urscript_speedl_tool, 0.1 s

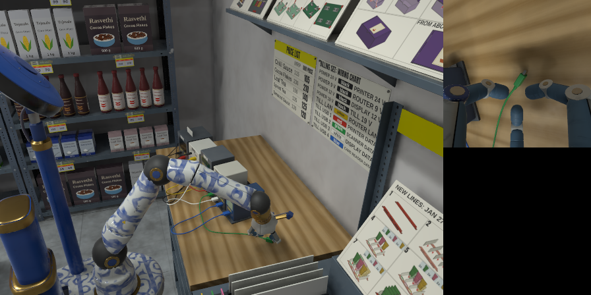R 156 885 1002, 20 88 43, -37 48 -80, 26, tips 0 -21 133, 18 11 133, -19 10 133. Base. Camera 1790, -1 46 89, 100 2 0

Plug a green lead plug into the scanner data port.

speedl(in_tool([0.000, 0.000, 0.000, 0.00, 0.00, 0.00]), a=5)
rq_move(235)
set_thumb([0.000, 0.055, 0.025])
set_index([-0.040, -0.026, 0.010])
set_middle([0.040, -0.020, 0.010])
set_base([0.000, 0.000, 0.00])
